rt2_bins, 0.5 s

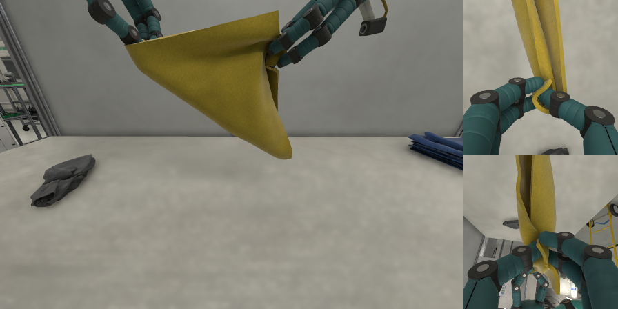R 485 -70 1093, 1 71 -70, -98 -13 -14, 0, tips 0 -5 142, 12 6 144, -12 7 145. L 491 131 1099, 4 -33 -94, -96 25 -14, 0, tips 0 5 142, 12 -5 144, -12 -7 144. Base. Head 0 25. Camera 200 0 1059, 91 0 -42, 0 -100 0

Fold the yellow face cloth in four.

0 128 133 128 138 106 149 255 128 128 128 128 128 128 128 128 128 128 127 128 139 115 83 255 128 128 128 128 128 128 128 128 128 128 128 128 128 128
